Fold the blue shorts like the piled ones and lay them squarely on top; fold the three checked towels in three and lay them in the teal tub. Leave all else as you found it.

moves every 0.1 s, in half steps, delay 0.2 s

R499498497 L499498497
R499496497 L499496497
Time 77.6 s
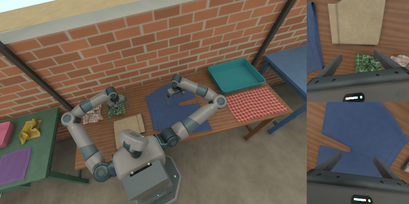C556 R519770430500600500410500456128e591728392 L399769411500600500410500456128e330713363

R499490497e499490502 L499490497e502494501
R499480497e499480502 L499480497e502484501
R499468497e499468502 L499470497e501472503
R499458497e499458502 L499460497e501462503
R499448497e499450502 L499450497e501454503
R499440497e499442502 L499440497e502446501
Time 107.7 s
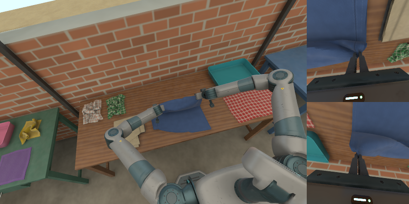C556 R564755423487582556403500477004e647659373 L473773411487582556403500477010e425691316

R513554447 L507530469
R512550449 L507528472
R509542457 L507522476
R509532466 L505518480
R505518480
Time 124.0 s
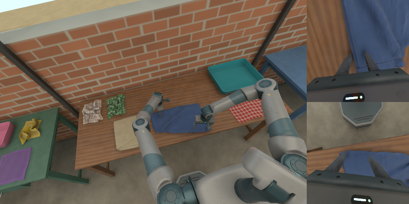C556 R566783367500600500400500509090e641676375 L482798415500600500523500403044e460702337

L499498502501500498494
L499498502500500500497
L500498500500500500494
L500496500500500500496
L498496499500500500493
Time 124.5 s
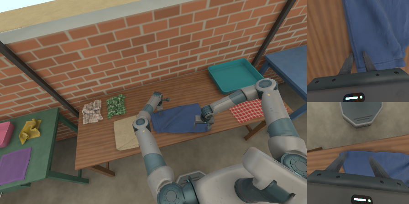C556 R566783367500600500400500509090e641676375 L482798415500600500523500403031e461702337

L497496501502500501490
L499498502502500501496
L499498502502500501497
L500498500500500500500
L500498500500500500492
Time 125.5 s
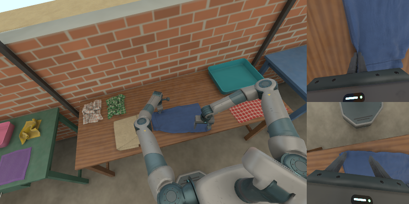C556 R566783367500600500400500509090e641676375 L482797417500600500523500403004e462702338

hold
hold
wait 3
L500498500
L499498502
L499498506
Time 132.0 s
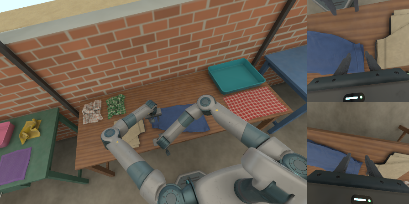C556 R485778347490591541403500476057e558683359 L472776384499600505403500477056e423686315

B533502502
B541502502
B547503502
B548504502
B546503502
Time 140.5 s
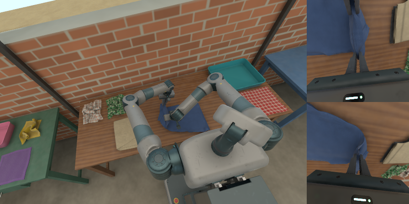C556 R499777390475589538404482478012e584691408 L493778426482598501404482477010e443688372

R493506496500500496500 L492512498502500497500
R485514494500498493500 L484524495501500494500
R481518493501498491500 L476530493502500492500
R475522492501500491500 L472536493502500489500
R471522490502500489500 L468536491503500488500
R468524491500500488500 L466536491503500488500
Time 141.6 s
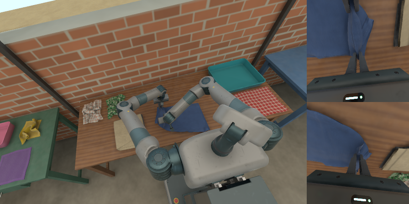C556 R490785388485591538403494477012e568694403 L483790424493600503403494477010e431695363

R459522487498500492500 L456526488502500492500
R459522487498500492500 L458522489502500492500
R459520487495500492500 L461516491504500493500
R462520486495500492500 L466512491503500495500
R468516488 L472508493503500495500
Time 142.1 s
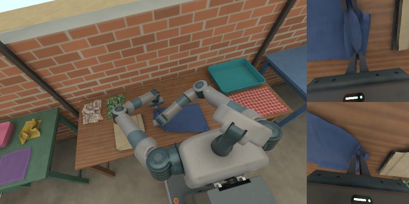C556 R481790386492593536403501477012e557697397 L473796422499600505403501477010e423698356

R474512489498500496500 L481504493
R485506494 L489502496
hold
hold
hold
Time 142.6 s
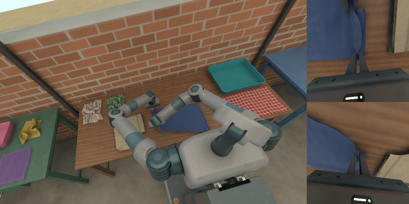C556 R475793384495594534403503477012e551699393 L469797421502600506403503477010e420699353

R500508504496500495500 L501498498493500500500
R498516511494500490500 L503498499484500500500
R497522517490500485500 L503498499478500501500
R497522517490500482510 L503498499478500501500
R496514511490500485508
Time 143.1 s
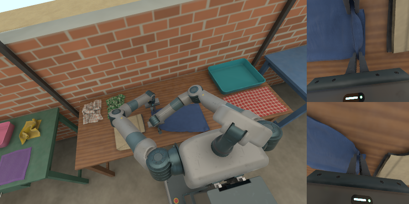C556 R475795385499595532403507477012e550700391 L468798421502600500403502476010e423699355

R494506506495500488507
R491500499
R492500498502500497514 L501498498499502502500
R498504499
R504504500501500498526
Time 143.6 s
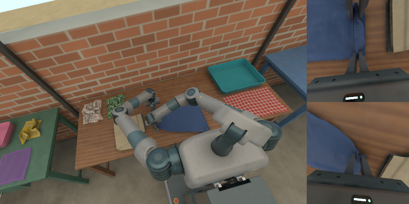C556 R473797387507596528404514477020e545701388 L469797421502600494403500476010e425699358

R511504502501500498500
R515500502501500498513
R520500502
R521502503501500498512
R523500504500500500500
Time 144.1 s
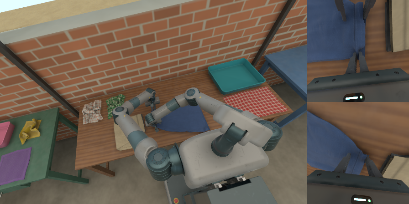C556 R474797387508596529404515477059e545701388 L469797421501600493403500477010e426699358

R523502504500500500510
R523502504
R519502504499500502500
R517504503500502504500
R512506503498502508500
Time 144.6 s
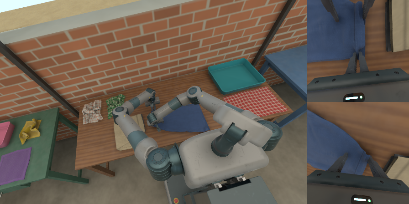C556 R478797388506596528404513476081e549700391 L469798421501600493403500477010e426699358

R509506501498500511500
R506506501497500510500
R504506500498500508497
R504504500498500503509
hold
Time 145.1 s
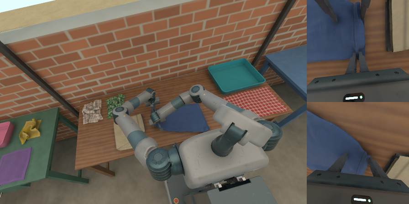C556 R479798388500596526403506477080e554701394 L469798421501600493403500477010e426699358

hold
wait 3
R507502500502500497492
R509504501502500497490
R512504503
R514504504502500497490
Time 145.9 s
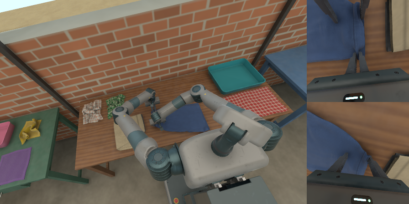C556 R479798388499596526403506476070e555701394 L469798421501600493403500477010e426699358

R517504503501500494490
R517504503501500494494
R515504502501502494500
R515504502501502494490
R517504503501500494493
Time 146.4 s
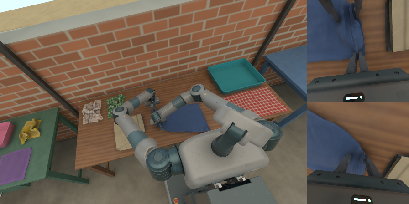C556 R481798389501596527403507476054e555701394 L469798421501600493403500477010e426699358

R516504505501500494497
R517504503
R517504503501500494490
R517504503501500494490
R517504503501500494493
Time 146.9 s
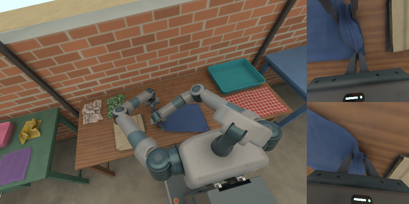C556 R483798389503596527403510477037e555700395 L469798421501600493403500477010e426699358

R517506503
R517506503503502495493
R517506503
R515506502501500494494
R517506503501500494500
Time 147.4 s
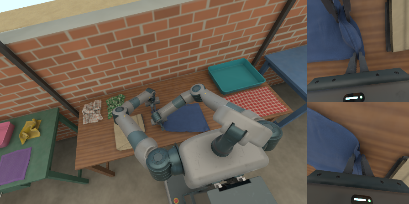C556 R484798390506596528403512477024e555700395 L469797421501600493403500477010e426699358

R515506502501500494490
R515506502500500496490
R511506502499500497494
R509506501500500500494
R507506500500502500495
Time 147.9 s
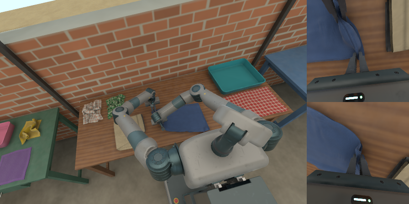C556 R486798390508595529404515477010e555700395 L469797421501600493403500477010e426699358

R506508497500502500495
R506508497498500499495 L501498498
R506508497498500499500
hold
hold
R508502498498500503500 L506492501
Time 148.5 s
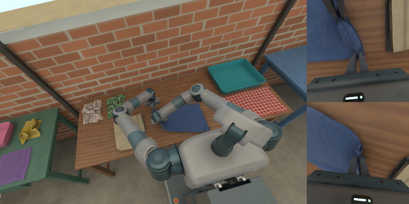C556 R486798390508595529404516477009e554699395 L469797421501600493403500477010e426699358

R510496499499500506500 L512484503501500503500
R513490498497500510500 L521472503500500504500
R516482500496500511500e542500523 L527464505498500508500
R518476501495500516500 L534458506498500508500
R521472503497500517500 L540454507498500511500
R522470502497500517500 L543456507499500509500
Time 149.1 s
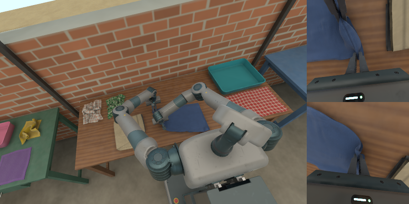C556 R487796391504596528403510477008e561699398 L471794422499600492403497477010e428696361

R524470503498500515500 L544456508499500509500
R528472503498500515500 L544458508499500509500
R530472504500500516500 L546460509498500511500
R533474503500500516500 L550462509498500511500
R535476504498500515500 L550464509498500511500
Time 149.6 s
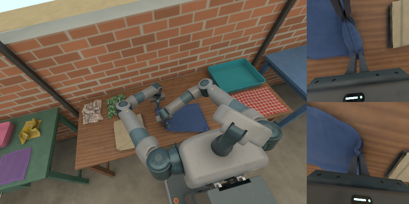C556 R493790392492596526403498477008e572696404 L480784424492599492403490477010e434692367

R536478505499500513500 L550468509499500509500
R535482507499500513500 L546470509500500507500
R532486505500500512500 L540476507500500507500
R526490504499500509500 L532480505
R516492500 L521488501
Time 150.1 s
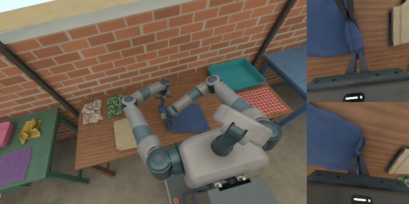C556 R499786393483595526403489477008e585695408 L489779426486599491404484477010e443688372

hold
hold
hold
hold
hold
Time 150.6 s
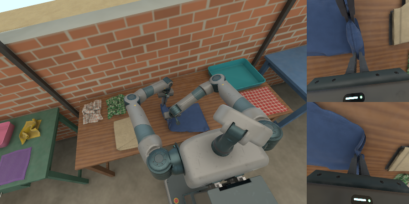C556 R501785394480595525404486477008e588695408 L492777426484598491404483477010e445688374

R510492499501500503500 L509492501499500502500
R516486500500500504500 L518484501
R528476503 L528472503500500504500
R536468505499500506500 L539462505
R544460505500500507500 L545456506501502505500
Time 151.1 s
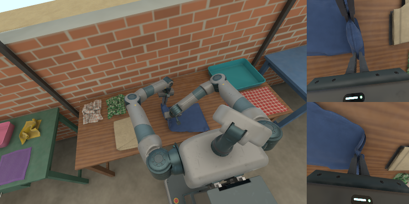C556 R504783394479594525404485477008e591694409 L495775427483598490404482477010e447687375

R548456505500500507500 L550452506501500505500
R548454505500500507500 L551452507500500507500
R548454505500500507500 L551450507499500506500
R550454506499500509500 L551450507499500506500
R550454506499500509500 L553450506
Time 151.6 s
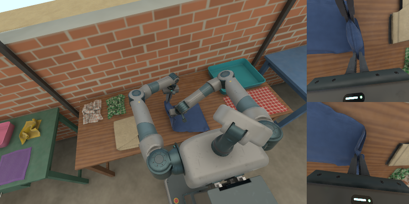C556 R512776395475593525405480477008e603689411 L504767428480597491405478477010e456682379

R550454506499500509500 L553450506501500505500
R548454505500500507500 L553448506501502505500
R546456504500500507500 L550452506500502507500
R542458504 L545454506
R536466503500500504500 L538462506500500504500
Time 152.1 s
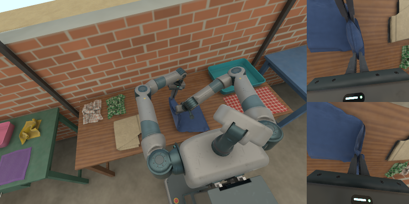C556 R522767397469592526406475477008e618684412 L514757430476597490406474478010e466677382

R527474502500500504500 L528470503
R517484499 L516482500
L507488500
L501494498
hold
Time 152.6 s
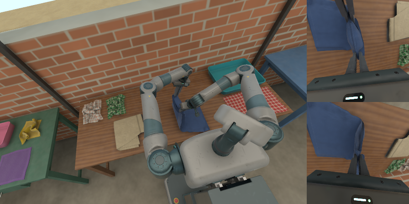C556 R528762398467591526407472477008e626681411 L520752431474596490407472478010e473674384

hold
R499498497
hold
R498498496
hold
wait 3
